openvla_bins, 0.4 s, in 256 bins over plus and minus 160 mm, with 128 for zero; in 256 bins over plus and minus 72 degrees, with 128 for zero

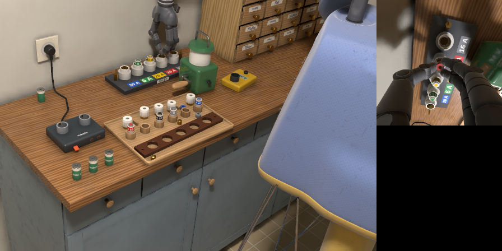R -102 -306 1926, -10 82 57, 76 43 -49, 8, tips 0 -17 177, 15 13 178, -15 14 178. Camera 1817, 9 -82 -57

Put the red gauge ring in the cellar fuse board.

127 131 129 128 128 128 0 128 128 128 128 128 128 128 128 128
